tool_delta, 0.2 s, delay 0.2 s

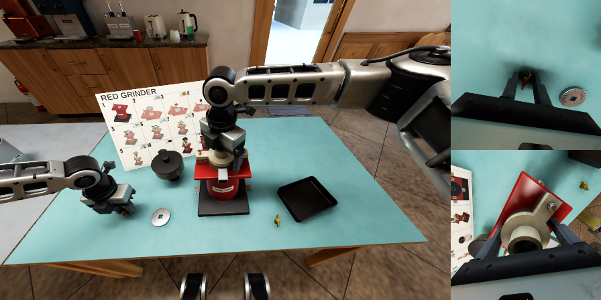R -9 330 288, 0 100 0, 74 0 -67, 96. L -326 490 204, 0 100 0, 100 0 5, 30. Base. Head 0 46. Camera 505, 0 72 70, 100 0 0

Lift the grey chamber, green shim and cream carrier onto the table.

R500500500500500500446 L500500478500500500500 B500500500
